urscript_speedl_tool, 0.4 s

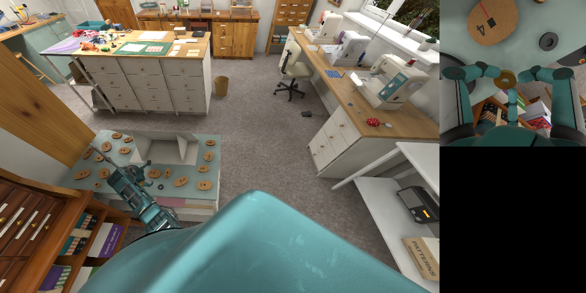R -415 764 307, 0 100 0, 36 0 -93, 36, tips 0 -32 137, 16 9 132, -25 15 136. Base. Head -54 53. Camera 1581, 0 80 60, 100 0 0

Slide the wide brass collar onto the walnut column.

speedl(in_tool([0.000, 0.000, -0.016, 0.00, 0.00, 0.00]), a=5)
rq_move(218)
set_thumb([0.000, 0.000, 0.000])
set_index([0.000, 0.000, 0.000])
set_middle([0.000, 0.000, 0.000])
set_base([0.000, 0.000, 0.000])
set_head([0.00, 0.00])
